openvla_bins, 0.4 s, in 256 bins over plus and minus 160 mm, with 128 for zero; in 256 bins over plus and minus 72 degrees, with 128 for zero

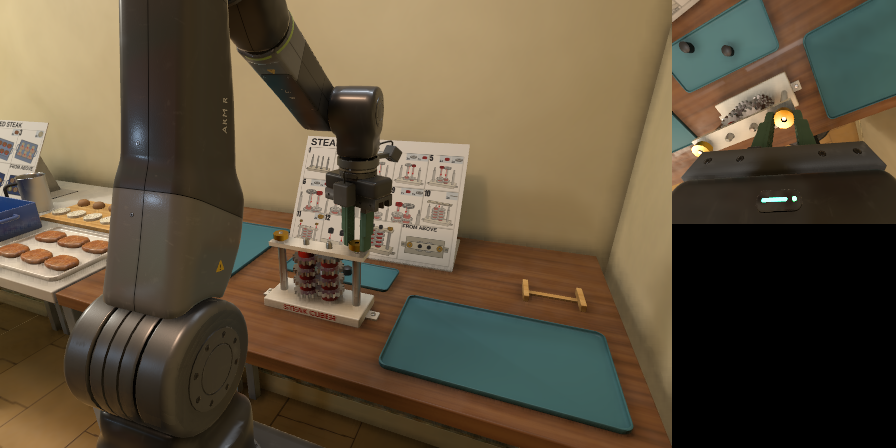R 37 30 714, 1 93 37, 73 25 -63, 27. Base. Camera 443, -1 -93 -37

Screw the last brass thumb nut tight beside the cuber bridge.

128 128 128 128 211 161 41 128 128 128
